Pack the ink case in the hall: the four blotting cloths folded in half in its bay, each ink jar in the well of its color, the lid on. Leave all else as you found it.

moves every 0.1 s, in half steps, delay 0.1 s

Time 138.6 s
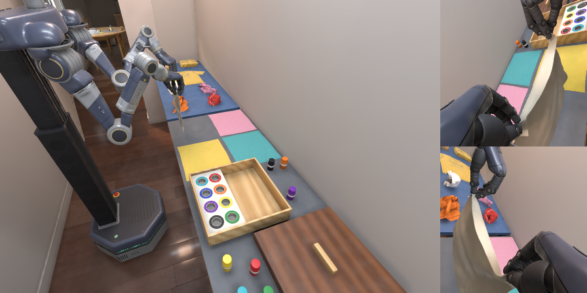C538 R444606478510598519544478587000t514546623i522552626m501551626r488547622l473549610e393624420 L426607530500600499409500540000t516454623i520439625m504445625r488448622l473446609e380597486

B508455500
B509451501
B510446501
B510443500
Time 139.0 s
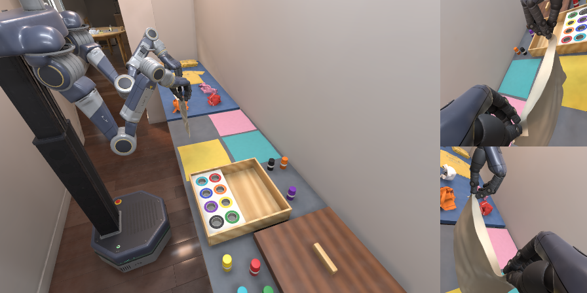C538 R453606462510598519544478587000t514546623i522552626m501551626r488547622l473549610e401624407 L436607515500600499408500540000t516454623i520439625m504445625r488448622l473446609e389596473

B510440500
R497498496 B511437500
B512435500
B512434500
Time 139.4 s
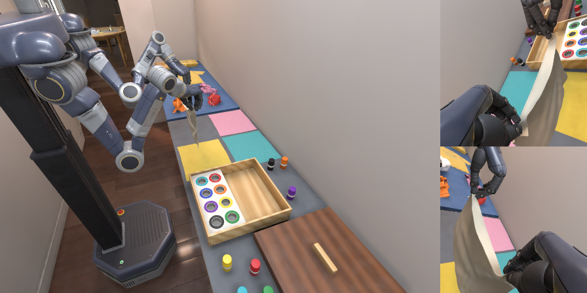C538 R468606439510598519544478587000t514546623i522552626m501551626r488547622l473549610e415624384 L450607491500600500408500540000t516454623i520439625m504445625r488448622l473446609e402596450

B512434501
B512434501
B511434500
B511435500
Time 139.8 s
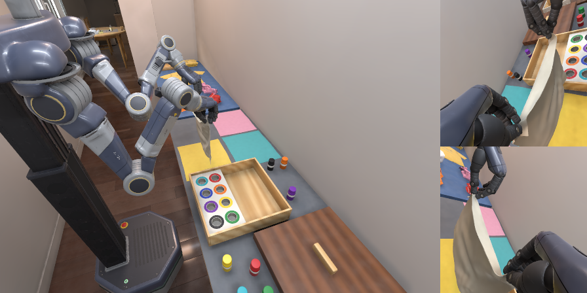C538 R485606410510598519544478587000t514546623i522552626m501551626r488547622l473549610e434624353 L467607463500600500408500540000t516454623i520439625m504445625r488448622l473446609e422597418

B511438500
B511440500
B510443500
B510446501
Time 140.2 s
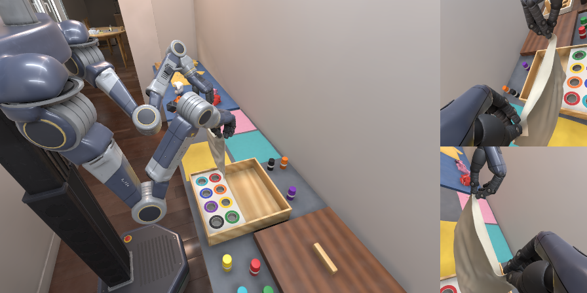C538 R498606389510598520544478587000t514546623i522552626m501551626r488547622l473549610e445624335 L480607442500600500408500540000t516454623i520439625m504445625r488448622l473446609e432597401

B509450501
B508455500
B507460500
B506465500
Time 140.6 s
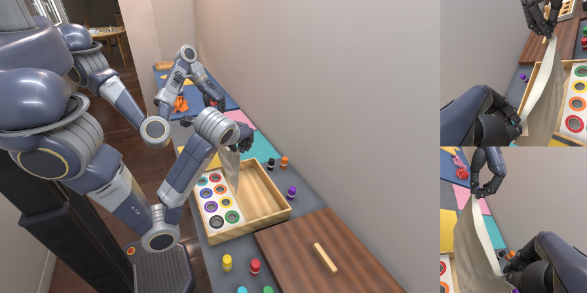C538 R510606369510598520544478587000t514546623i522552626m501551626r488547622l473549610e459624313 L492607422500600500408500540000t516454623i520439625m504445625r488448622l473446609e447597378

B505471500
B504477500
B503483500
B502489500
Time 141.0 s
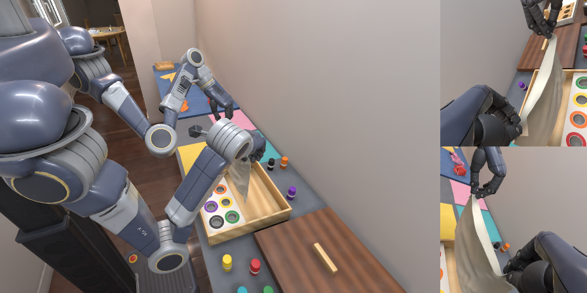C538 R515606361510598520544478587000t514546623i522552626m501551626r488547622l473549610e464624305 L498607413500600500408500540000t516454623i520439625m504445625r488448622l473446609e451597370

B501495500
hold
hold
hold
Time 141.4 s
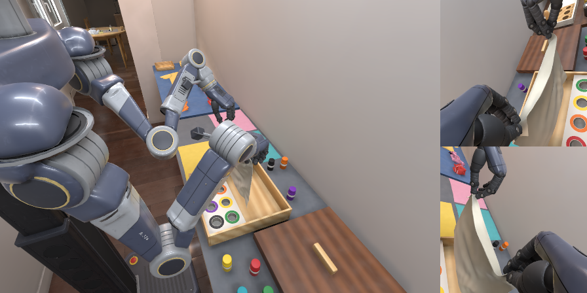C538 R516606360510598519544478587000t514546623i522552626m501551626r488547622l473549610e466624302 L498607412500600500408500540000t516454623i520439625m504445625r488448622l473446609e453597368

hold
hold
hold
hold
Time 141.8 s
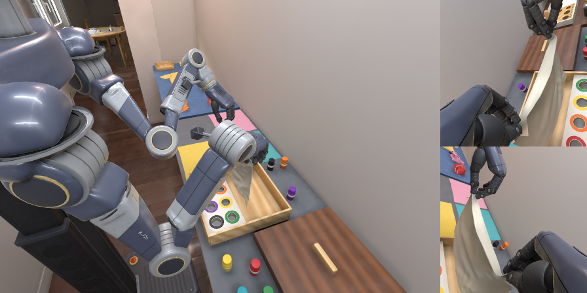C538 R516606359510598520544478587000t514546623i522552626m501551626r488547622l473549610e466624302 L498607412500600500408500540000t516454623i520439625m504445625r488448622l473446609e453596368

hold
hold
hold
hold
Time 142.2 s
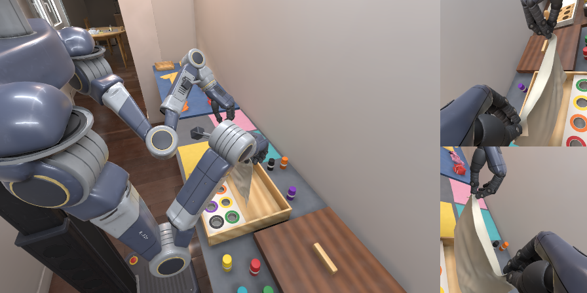C538 R516606360510598519544478587000t514546623i522552626m501551626r488547622l473549610e466624302 L498607412500600500408500540000t516454623i520439625m504445625r488448622l473446609e453596368

hold
hold
R501502496 L501506494
R506506489498498500500 L504512487
R510514484496498503500 L506524485
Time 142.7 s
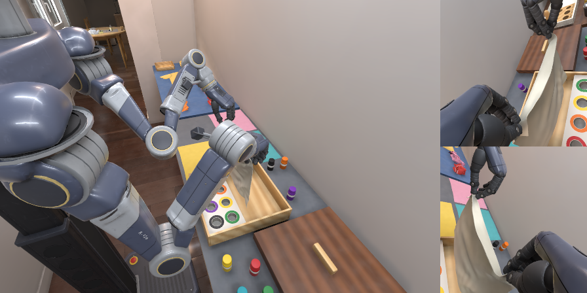C538 R517606359510598519543478587000t514546623i522552626m501551626r488547622l473549610e466624302 L499608411500600500408500540000t516454623i520439625m504445625r488448622l473446609e452597367

R510520486494498503500 L506534485
R507528491492498503500 L503540492
R502534498492498503500 L500542498
R500538502494498503500 L498542500
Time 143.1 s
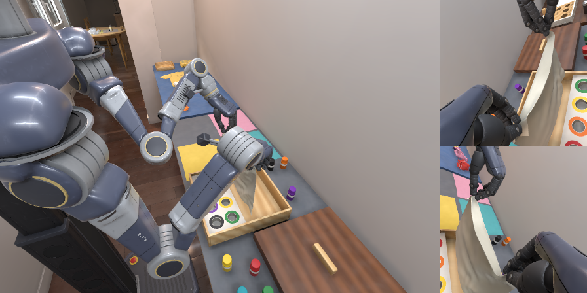C538 R519611356507598516543483589000t514546623i522552626m501551626r488547622l473549610e465624301 L500614409499600500408500540000t516454623i520439625m504445625r488448622l473446609e448601365

R498542502494498501500 L498542502e479516495
R498542500494500501500 L498540500e481514495
R498542500494500501500 L498538500e481516497
R498534500 L498530500e486514500
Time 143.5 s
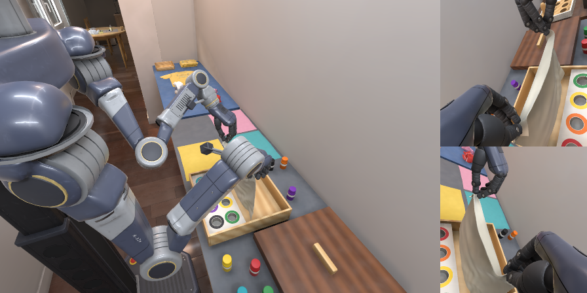C538 R519620356505599512542487590000t514546623i522552626m501551626r488547622l473549610e460626301 L501624409499600500408500540000t516454623i520439625m504445625r488448622l473446609e443605364

R498522500498500500500 L498520500e490508499
R498512500 L498510500
hold
hold
